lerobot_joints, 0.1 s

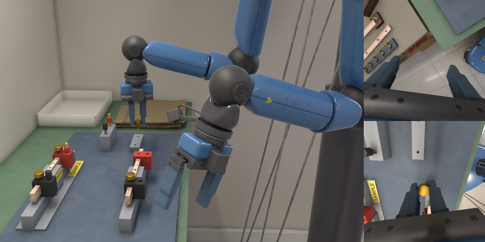R joints 8 0 104 0 -105 -97, 432 -266 141, 0 0 -100, -100 3 0, 22. L joints 10 -15 125 0 -88 107, 411 275 189, 37 7 -93, -82 -45 -36, 94. Torso joints 817. Base. Camera 562 908 597, -21 -91 -36, -98 22 0
{"right_j1.pos": 8.1, "right_j2.pos": 0.5, "right_j3.pos": 104.3, "right_j4.pos": -0.2, "right_j5.pos": -104.9, "right_j6.pos": -96.5, "right_grip.pos": 24, "left_j1.pos": 10.1, "left_j2.pos": -15.2, "left_j3.pos": 125.3, "left_j4.pos": 0.0, "left_j5.pos": -87.8, "left_j6.pos": 107.3, "left_grip.pos": 100, "t1.pos": 817.0, "forward.pos": 0.0, "left.pos": 0.0, "turn_left.pos": 0.0}

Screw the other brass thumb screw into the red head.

{"right_j1.pos": 2.9, "right_j2.pos": 0.5, "right_j3.pos": 104.3, "right_j4.pos": -0.2, "right_j5.pos": -104.8, "right_j6.pos": -112.8, "right_grip.pos": 0, "left_j1.pos": 10.1, "left_j2.pos": -15.2, "left_j3.pos": 125.3, "left_j4.pos": 0.0, "left_j5.pos": -87.8, "left_j6.pos": 107.3, "left_grip.pos": 100, "t1.pos": 817.0, "forward.pos": 0.0, "left.pos": 0.0, "turn_left.pos": 0.0}
